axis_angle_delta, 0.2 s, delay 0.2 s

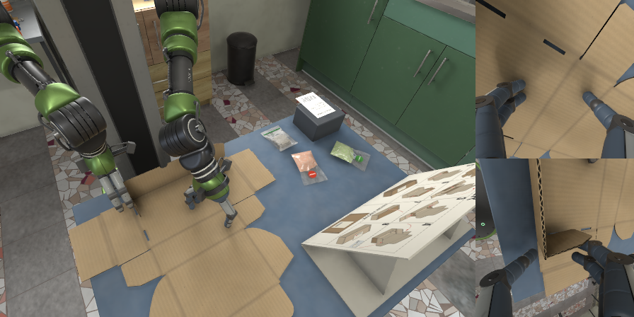R 401 -127 47, 42 3 -91, 91 7 42, 54, tips 0 -35 146, 12 39 147, -12 34 147. L 536 54 18, 2 -7 -100, 91 43 -1, 87, tips 0 53 145, 12 -52 145, -12 -52 146. Base. Camera 852 -83 640, -53 36 -77, 53 85 3

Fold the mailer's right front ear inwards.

right position: -0.4 2.9 0.4; rotation: -0.07 0.69 0.73 5.1; gripper: 2.1; thumb: 0.0 2.1 -0.5; index: 0.0 -1.7 -0.2; middle: 0.0 -1.7 -0.4
left position: -0.5 0.5 -1.4; rotation: 0.44 -0.81 -0.39 0.6; gripper: 8.8; thumb: 0.0 0.1 0.0; index: 0.0 0.0 0.2; middle: 0.0 0.1 0.0
